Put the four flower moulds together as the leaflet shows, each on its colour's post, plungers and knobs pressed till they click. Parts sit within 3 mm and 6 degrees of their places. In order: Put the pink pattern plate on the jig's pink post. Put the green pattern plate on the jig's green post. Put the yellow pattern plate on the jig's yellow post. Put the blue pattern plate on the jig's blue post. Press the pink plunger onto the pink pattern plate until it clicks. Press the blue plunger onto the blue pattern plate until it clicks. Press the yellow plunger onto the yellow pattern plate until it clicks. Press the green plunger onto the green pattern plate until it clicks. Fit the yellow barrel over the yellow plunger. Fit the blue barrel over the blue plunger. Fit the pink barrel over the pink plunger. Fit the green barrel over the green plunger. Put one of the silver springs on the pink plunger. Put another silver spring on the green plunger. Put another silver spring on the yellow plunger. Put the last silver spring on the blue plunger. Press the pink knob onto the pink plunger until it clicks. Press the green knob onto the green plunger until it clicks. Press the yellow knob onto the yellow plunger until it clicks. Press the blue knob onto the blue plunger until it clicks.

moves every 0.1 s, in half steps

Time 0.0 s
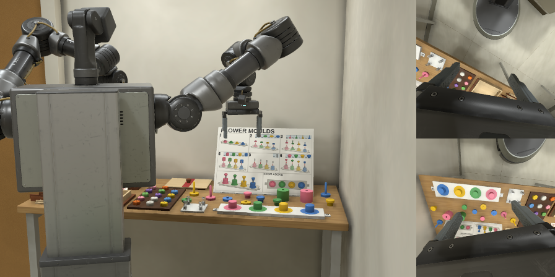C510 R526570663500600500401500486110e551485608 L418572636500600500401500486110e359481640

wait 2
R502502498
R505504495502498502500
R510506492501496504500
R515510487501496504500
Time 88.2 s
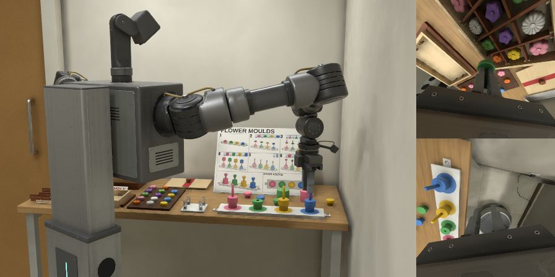C510 R578610628500600500523500403024e576518571 L412614749513597479585500553008e350525738

L617500458500490500500
L616500455500492500500
L612500455500492500500
L611502452500492498500
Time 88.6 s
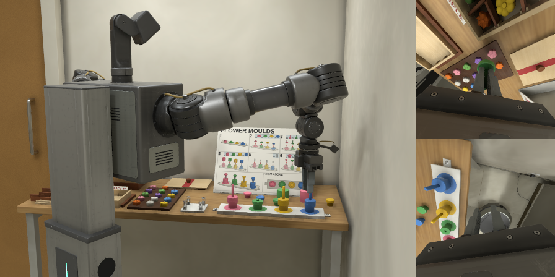C510 R578610628500600500523500403024e576518571 L435614741513597480582501557008e367525743

L611500448500490498500e592496511
L610500446500490498500e601496505
L610498444498490500500e602496501
L609500442498490500500
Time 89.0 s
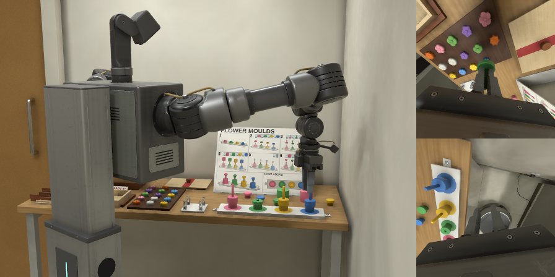C510 R578610628500600500523500403024e576518571 L454615731515597481578500562008e386524744

L607500441500490500500
L603500438500492498500
L602498436500492498500
L602498434500492498500e602502475
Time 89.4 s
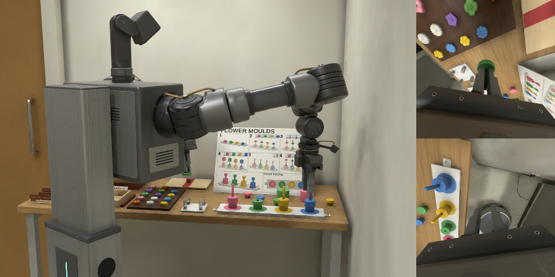C510 R578610628500600500523500403024e576518571 L477615718516597482574500567008e406526742

L601500432500490500500e605500467
L599500429500490500500
L597500429500490500500
L597500429500492498500
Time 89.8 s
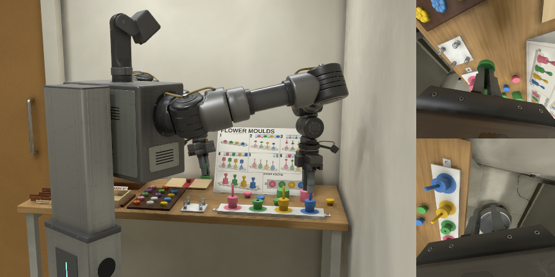C510 R578610627500600500523500403024e576518571 L496615705517597483569501572008e426526735

L596500426500492498500
L596500424500492498500e596502435
L596500424500490500500e593506430
L598502427500490500500e590510423
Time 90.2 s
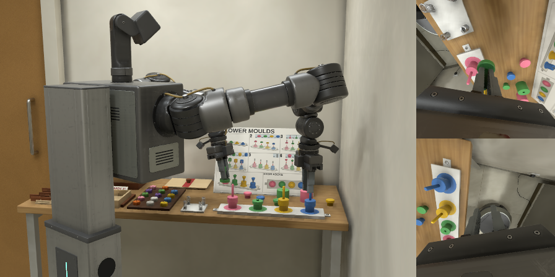C510 R578610628500600500523500403024e576518571 L515615691518597484565500576008e445528723

L596504426500490500500e585512418
L593508428500492498500
L588508431500492498500
L579512439500492498500
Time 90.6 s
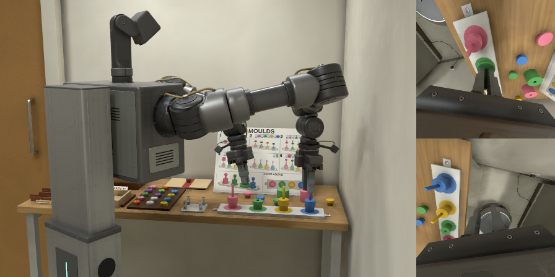C510 R578610628500600500523500403024e576518571 L533616677519597485561501579008e461531706

L566518451
L549526461500494498500
L532528476
L515526489
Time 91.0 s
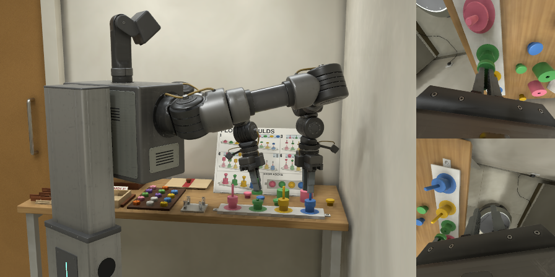C510 R579610627500600500523500403024e576518571 L542621670520597486558500581008e469536693

L505520497500500500500
L500512502
hold
hold
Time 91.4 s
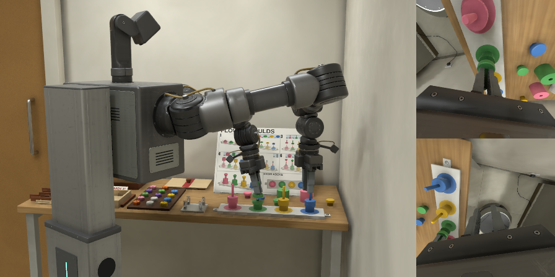C510 R578610628500600500523500403024e576518571 L542623670520597486558500581008e470538692

hold
L500506502
L499514504
L498520502
L498518500
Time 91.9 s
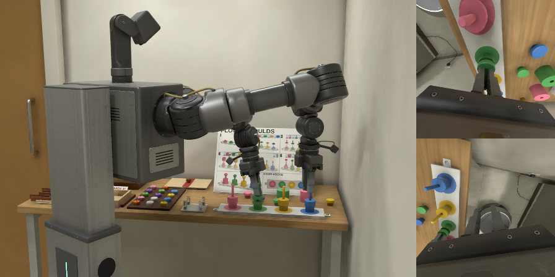C510 R578610627500600500523500403024e576518571 L542626670520597485558500581008e470539692

L500510500
L500504500
hold
hold
L498506500
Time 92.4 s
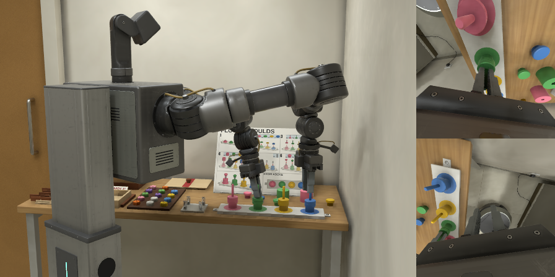C510 R578610627500600500523500403024e576518571 L542627670520597486558500581008e470540692

L500514500
L500528498
L502540498
L503544497
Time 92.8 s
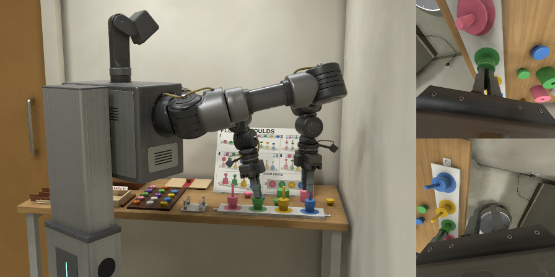C510 R578610627501600500523500403024e576518571 L542627670521597486558500582008e470541691

hold
hold
L502518498
L500498500
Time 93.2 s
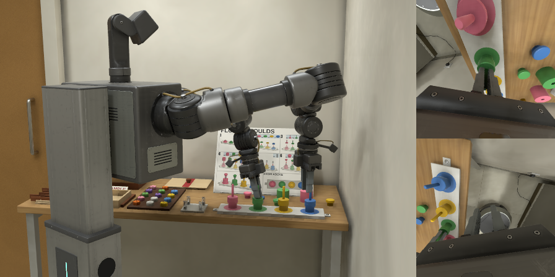C510 R578610627501600500523500403024e576518571 L542627670521597486558499582008e470541691

L500494500
hold
hold
hold
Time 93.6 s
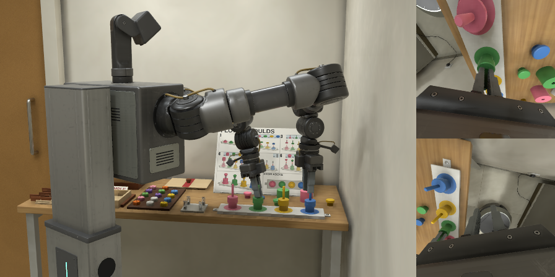C510 R578610627500600500523500403024e576518571 L542627670520597486558500581008e470541691

hold
hold
hold
hold
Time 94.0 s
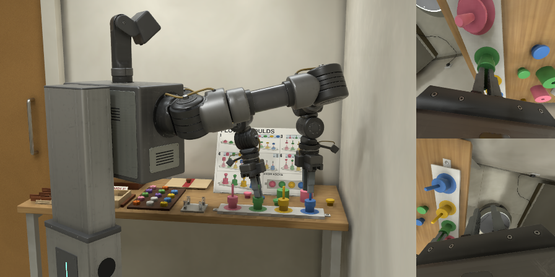C510 R579610628500600500523500403024e576518571 L542627670520597485558500581008e470541691

L498498500
hold
hold
hold
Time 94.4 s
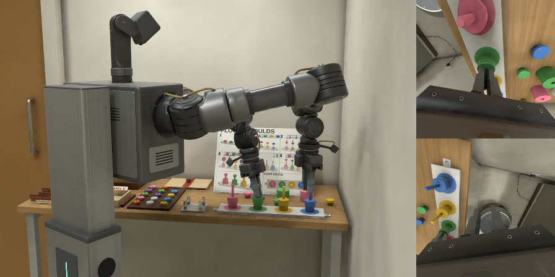C510 R578610628500600500523500403024e576518571 L542627670520597486558500581008e470540691

L500502500
L500504500500500500516
hold
hold
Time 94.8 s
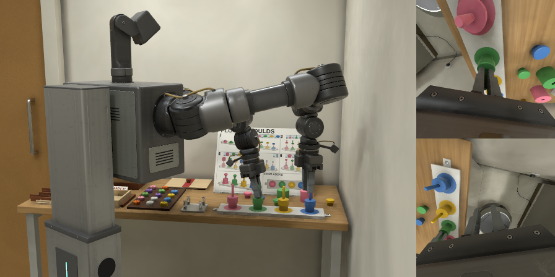C510 R578610628500600500523500403024e576518571 L542627670520597486558500581008e470541691

hold
hold
hold
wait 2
L500470500500500500540e501474504
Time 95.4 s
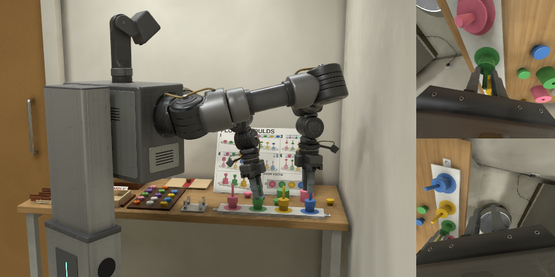C510 R578610628500600500523500403024e576518571 L542627670520597486558500581024e470541691

L498436500500500500540e496448509
L493402505502498500540
L479396512500498500540
L452408531500496500529
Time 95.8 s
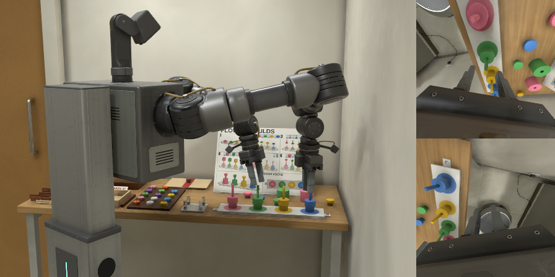C510 R578610627500600500523500403024e576518571 L541612671520597486557500582054e468529694

L424432547500496500500
L405456559500494500500
L398470564498494500500e415472600
L398482566498494502500
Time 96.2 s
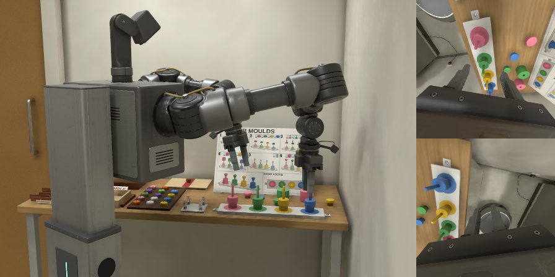C510 R578610628500600500523500403024e576518571 L525601681522597487554499584068e455522713

L396488566500494502500
L394494565500494502500
L394496565500494500500
L396500566500494502500
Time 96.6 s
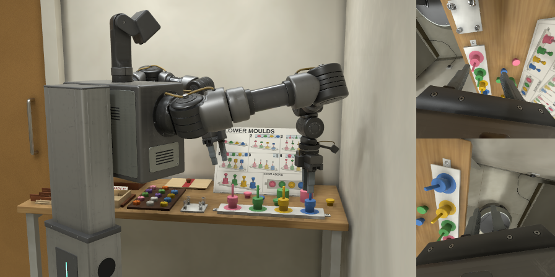C510 R579610627500600500523500403024e576518571 L505599693522597488551499586068e436520728

L396502566500494502500e396496557
L396502566e393496551
L394500565500496500500e386496545
L396498564500494500500
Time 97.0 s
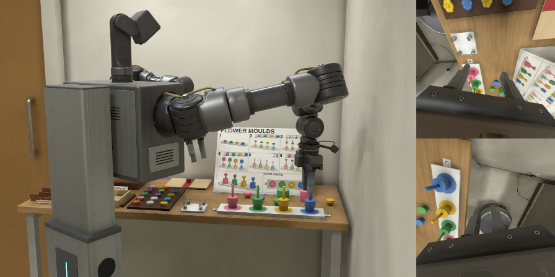C510 R578610628500600500523500403024e576518571 L485599706522597489548499588068e415520739

L396500566500494502500
L396500566500494502500
L396502566500494502500
L398500564500494500500
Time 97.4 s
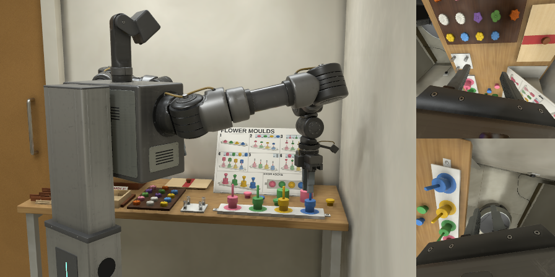C510 R578610628500600500523500403024e576518571 L467599717522597489545500589068e391521744

L398500564500494500500e379502501
L396498564500494500500
L398500564500494502500
L398500564500494502500
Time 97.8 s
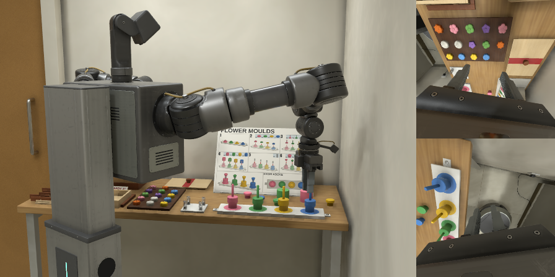C510 R578610628500600500523500403024e576518571 L444599731523597490541500591068e368523743

L396500566
L396500564502494500500
L396500564502494500500
L398500564502494500500e421504467
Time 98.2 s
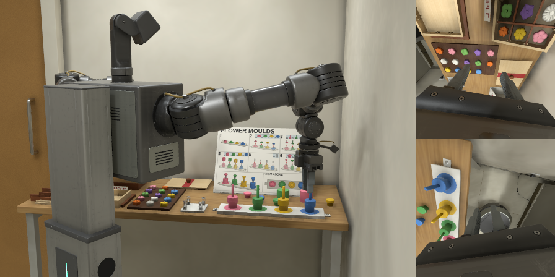C510 R578610628500600500523500403024e576518571 L424599743523597491537500593068e348527738

L398500564500494500500e426502466
L398498566500494500500e436502466
L396500564500494502500
L398500564500494502500
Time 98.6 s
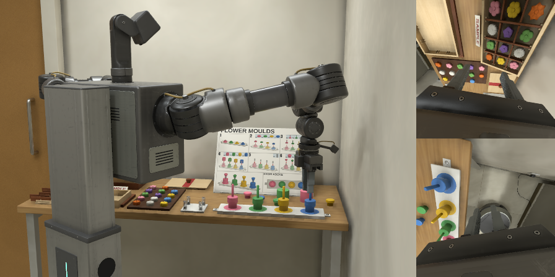C510 R578610627500600500523500403024e576518571 L404599756524597492533500594068e335528731

L398500566502494500500
L398502566502494500500
L398506564502494502500e479500485
L398510564500494502500e488492491
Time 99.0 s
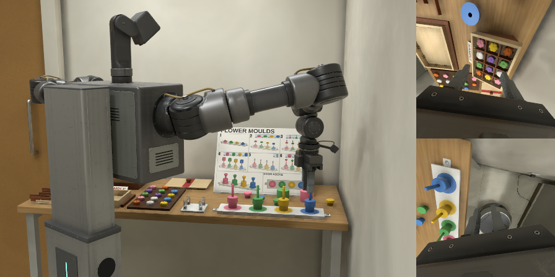C510 R578610628500600500523500403024e576518571 L384600768524597492530500595068e329530727

L398516566502494502500e497494497
L400526564502494502500e509498506
L403538563502494502500
L412554559502494502500
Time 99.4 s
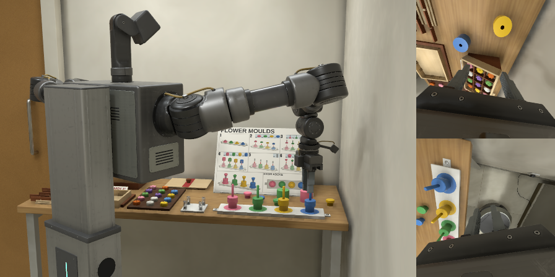C510 R578610627500600500523500403024e576518571 L366603779525597493527500596068e330530727

L421570553502494502500
L443582539502494502500
L464586527
L483574515502496500500
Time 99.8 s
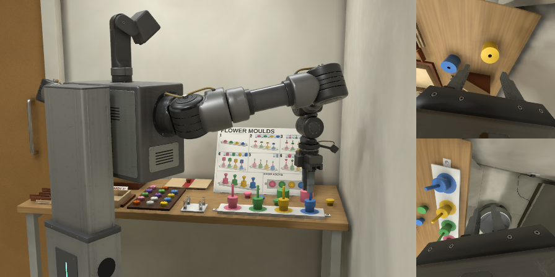C510 R578610628500600500523500403024e576518571 L352619788524597494523500597068e336534732

L494554507
L500528502
hold
hold
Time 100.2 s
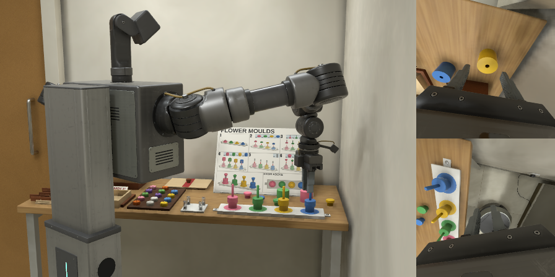C510 R578610628500600500523500403024e576518571 L351626789524597495521499598068e337537733

hold
hold
L502526502
L503550503
L503558503
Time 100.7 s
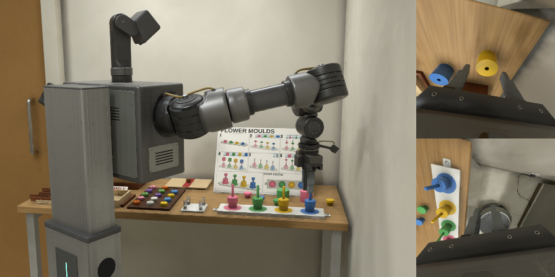C510 R578610627500600500523500403024e576518571 L351629789524597495521499598068e338539733

L503544503500500500477
L500528500
L500514500
L500504500
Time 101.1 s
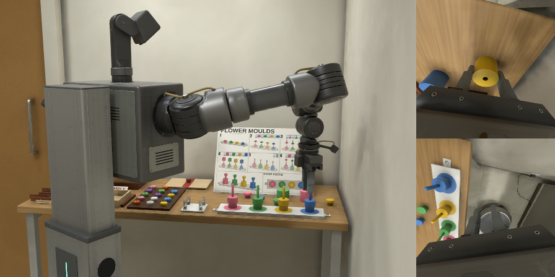C510 R578610628500600500523500403024e576518571 L351637789524597495521500598050e340543734

hold
hold
L500502500500500500496
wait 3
R488500487 L500472500
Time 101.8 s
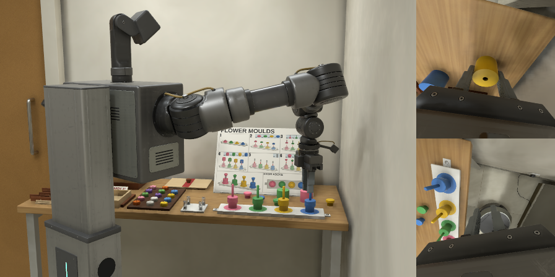C510 R578610627500600500523500403024e576518571 L351637789524597495521500598049e340543734

R475498474 L502440498
R461498455 L512408492498500500500
R456498446 L522394484
R463500453 L540394478
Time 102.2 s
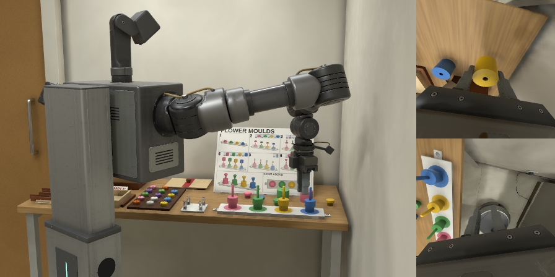C510 R572610620501600500523500403024e576518564 L353623788524597495521500598049e337536732

R474500470 L555400471
R485500484 L572416462
L581434456
L591448450
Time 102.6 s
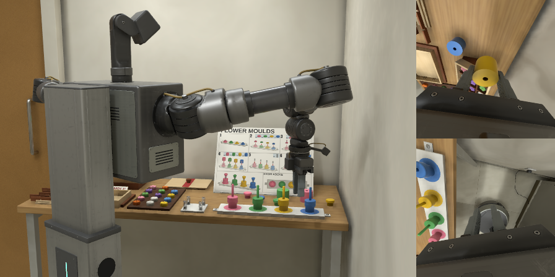C510 R568610616501600500523500403024e576519560 L366606782524597495521500598049e331531728

L598460445
L602472444
L604482445
L606490443
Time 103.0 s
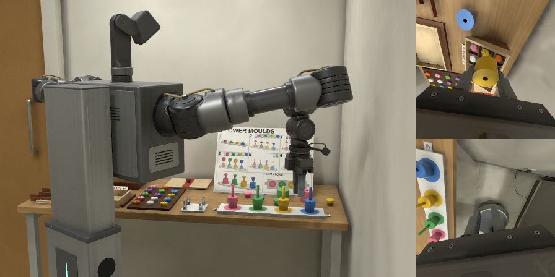C510 R568610616500600500523500403024e576519560 L385599772524597495521500598049e331530728

L606494443e527482516
L606498443
L607498441
L607502441
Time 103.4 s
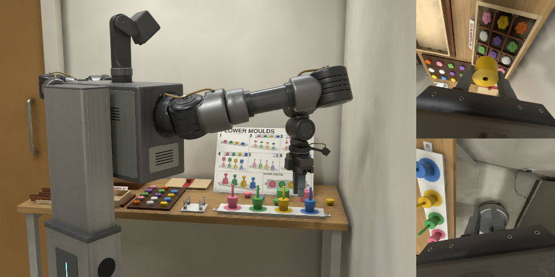C510 R568610616500600500523500403024e576519560 L405599761524597495521500598049e338527732

L606502443
L606502443
L607500441e578480529
L604500443e584478526
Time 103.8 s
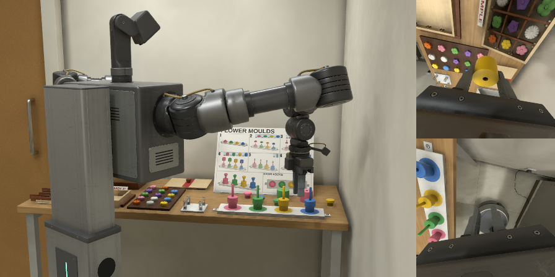C510 R568610616500600500523500403024e576519560 L426599750524597494521500598049e351524738

L602502444
L602504444
L602506444
L602510444
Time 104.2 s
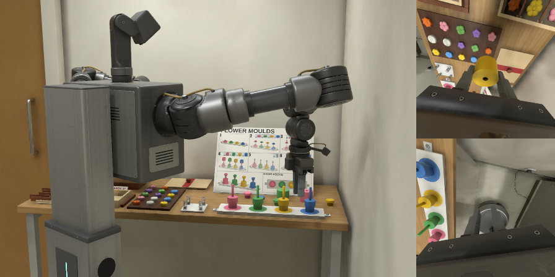C510 R568610616500600500523500403024e576519560 L446600739524597494521500598049e369521743

L602516444e607494509
L600526446
L593534448
L570542462
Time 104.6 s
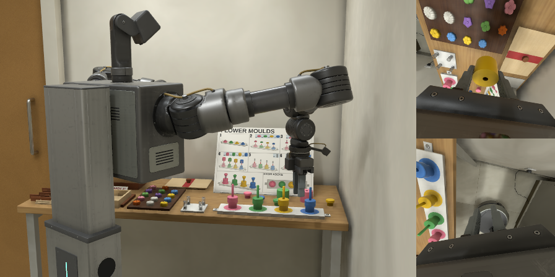C510 R569610616500600500523500403024e576519560 L465604729524597494521501598049e391522744

L542542476
L516528491
hold
L498500500
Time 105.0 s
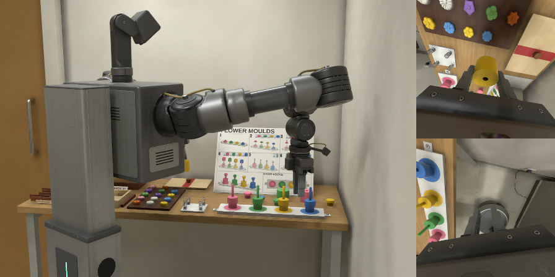C510 R568610616500600500523500403024e576519560 L471610726524597494521501598049e397526744

hold
L500500500
B500500495
B500500482
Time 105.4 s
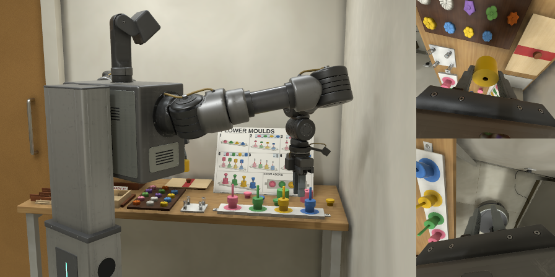C510 R569610616500600500523500403024e576519560 L471610726524597494522500598049e398526744

L500500498 B500500463
R501502496 B500500447
R504502493 L505498495 B500500438
B500500436
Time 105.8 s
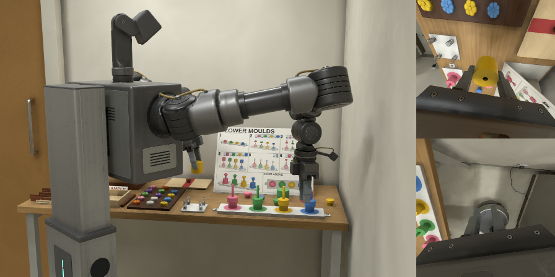C510 R570610596500600500510500400024e570519539 L488610718523597491535501594049e418526746

B500500444
B500500459
R497498503 B500500478
R499498506 L497500503
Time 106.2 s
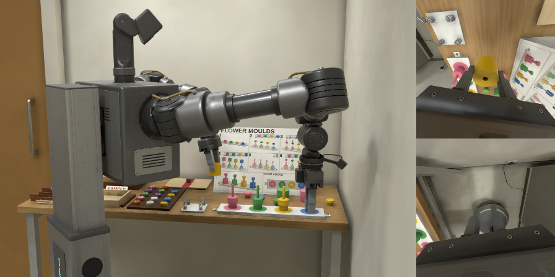C510 R569610577500600500497500400024e562519521 L504610708522597488546500589049e437526745

L497500503
R499500504
hold
hold
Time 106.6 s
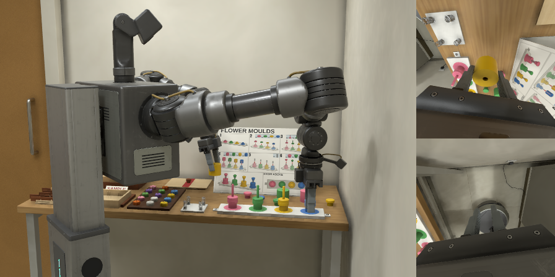C510 R569610578500600500497500400024e562519521 L503610709522597488546501589049e437526745

hold
hold
L502496498
L515482489
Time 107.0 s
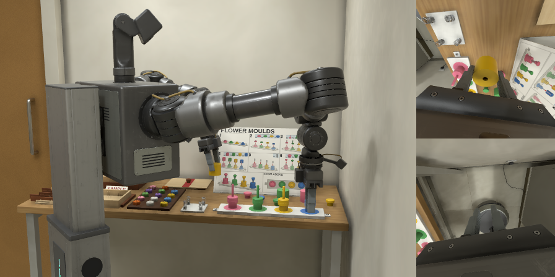C510 R569610578500600500497500400024e562519521 L503610709522597488546501589049e437526745

L534466477
L558462457502500500500
L579470445
L592480436
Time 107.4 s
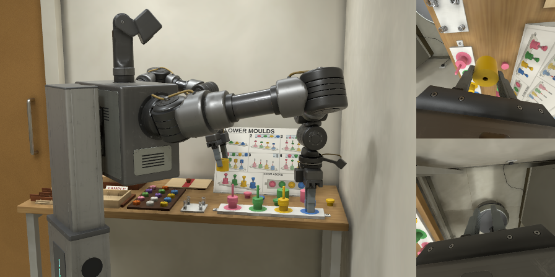C510 R569610578501600500497500400024e562519521 L511604703522597489546500589049e447522739

L596488435e592490434
L594494434e589490427
L594496434
L592498434
